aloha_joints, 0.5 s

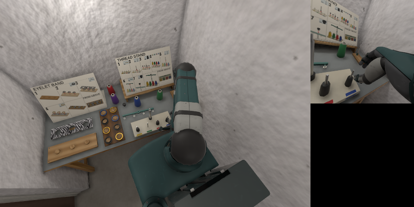R joints 32 88 135 -104 26, 340 -142 120, 50 0 -87, 56 -76 32, 34, tips 15 22 124, 21 72 125, 4 72 125. Torso joints 865. Base. Camera 1 143 1021, 46 -23 -86, -44 -90 0
[0.559, 1.543, 2.361, -1.809, 0.456, 0.36, 0.015, 0.022, 0.124, 0.021, 0.072, 0.125, 0.004, 0.072, 0.125, 0.865, 0.000, 0.000, 0.000]

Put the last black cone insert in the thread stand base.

[0.842, 1.448, 2.295, -1.461, 0.766, 0.36, 0.015, 0.022, 0.125, 0.021, 0.072, 0.125, 0.004, 0.071, 0.125, 0.865, 0.000, 0.000, 0.000]
